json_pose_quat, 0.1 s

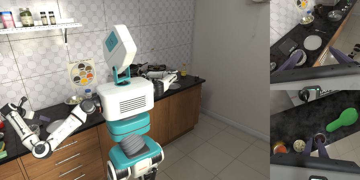R 567 -430 71, 31 -13 -94, -38 -92 0, 23. L 333 528 231, 60 -42 -68, -63 -78 -8, 128. Base. Camera -905 376 849, 83 -39 -40, -45 -89 -6
{"right": {"position": [0.567, -0.430, 0.071], "rotation": [0.034, 0.967, -0.192, 0.165], "gripper": 0.023}, "left": {"position": [0.333, 0.528, 0.231], "rotation": [0.099, 0.858, -0.320, 0.389], "gripper": 0.128}, "base": [0.000, 0.000, 0.000]}

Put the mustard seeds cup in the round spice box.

{"right": {"position": [0.575, -0.434, 0.047], "rotation": [0.034, 0.967, -0.192, 0.166]}}
